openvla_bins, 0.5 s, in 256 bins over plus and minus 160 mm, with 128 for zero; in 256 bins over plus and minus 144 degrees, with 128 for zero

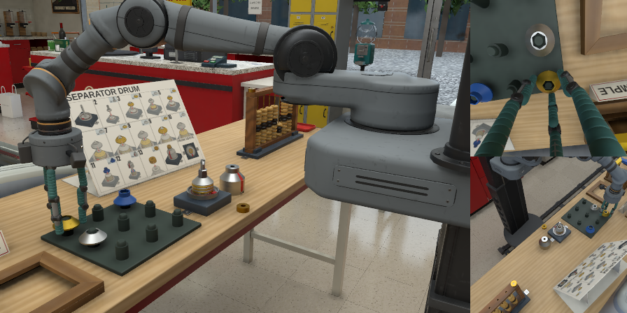R -367 138 915, -2 95 31, -2 31 -95, 53. Base. Camera 1263, 2 -95 -31

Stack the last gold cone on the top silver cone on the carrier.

151 62 121 128 129 128 94 128 128 128
